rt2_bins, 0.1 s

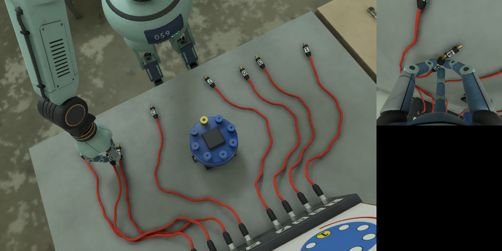R 415 -334 65, 18 -6 -98, -8 99 -8, 14, tips 0 -14 148, 11 12 149, -10 11 148. Base. Camera 701 -129 784, -34 5 -94, 44 89 -11

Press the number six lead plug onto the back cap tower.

0 128 123 124 127 128 129 255 128 128 128 128 128 128 128 128 128 128 128 128
